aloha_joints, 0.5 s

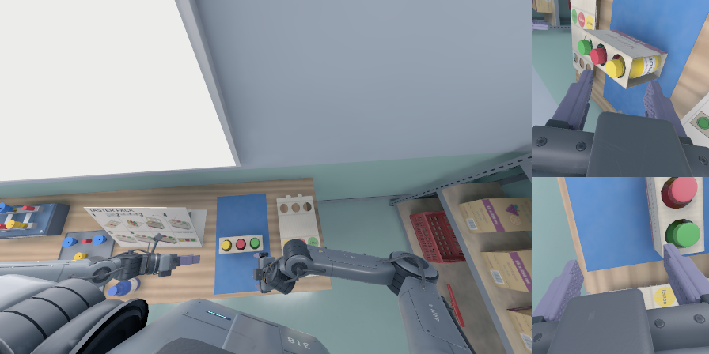R joints 40 24 -99 122 -62 -48 59, 122 18 201, -11 32 -94, 94 34 0, 94. L joints -68 83 -22 117 10 19 -80, 89 279 197, 26 -72 -64, -18 61 -77, 60. Torso joints 683. Base. Head 15 69. Camera 214 15 970, 35 10 -93, 27 -96 0
[-1.180, 1.441, -0.375, 2.049, 0.170, 0.329, -1.395, 0.64, 0.693, 0.425, -1.721, 2.128, -1.081, -0.830, 1.028, 1.00, 0.683, 0.000, 0.000, 0.000, 0.269, 1.201]

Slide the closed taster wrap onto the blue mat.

done
